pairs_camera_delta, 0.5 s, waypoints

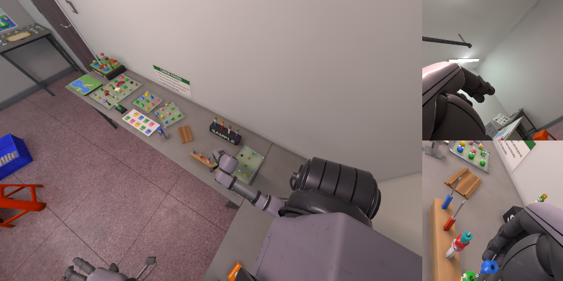R 35 119 856, 0 50 87, -31 -83 47, 15, tips 15 33 124, 22 62 126, 5 63 125, -12 43 56, -28 40 51. L -378 407 457, -77 14 63, 58 56 59, 96, tips 15 12 123, 26 -105 124, 5 -106 125, -16 -106 122, -40 -102 103. Base. Camera 983, 0 -50 -87

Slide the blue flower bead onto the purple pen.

R: position x=-2 y=+16 z=+25 rotation rx=+0.0 ry=-1.0 rz=-1.0 grip=-14 thumb thumb_x=+2 thumb_y=+11 thumb_z=-3 index index_x=+0 index_y=-5 index_z=-2 middle middle_x=+0 middle_y=-5 middle_z=-2 ring ring_x=+0 ring_y=+0 ring_z=+0 little little_x=+0 little_y=-1 little_z=+1 | L: position x=+0 y=+0 z=+0 | base forward=+0 left=+0 turn_left=+0.0
